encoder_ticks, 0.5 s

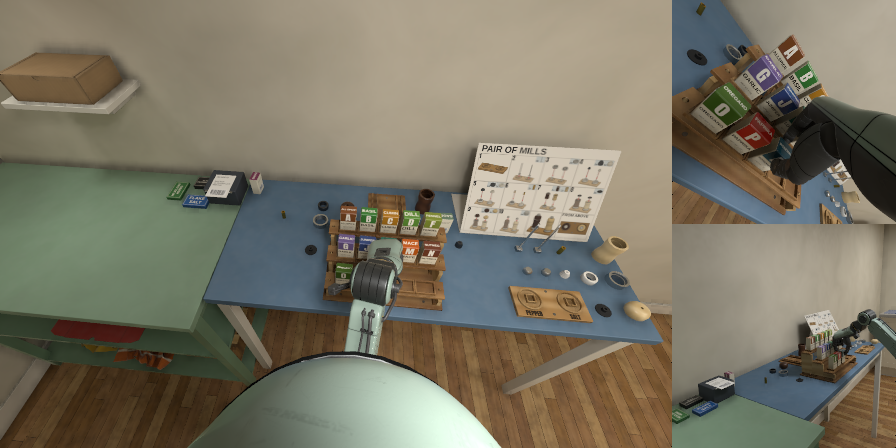R joints 8 -4 134 -10 -84 -14, 518 -97 120, 11 -31 -94, 99 -3 12, 13, tips 20 33 149, 20 77 150, 8 54 76, -14 52 68. Torso joints 693. Base. Head 5 50. Camera 106 6 808, 64 5 -77, 8 -100 0
2138,1998,3576,1935,1095,1883,13,20,33,149,20,77,150,8,54,76,-14,52,68,693,0,0,2048,2100,2621

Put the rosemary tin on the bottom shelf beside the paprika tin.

2138,1999,3577,1935,1094,1883,17,20,31,149,20,79,151,8,54,75,-14,51,68,693,0,0,2048,2100,2621
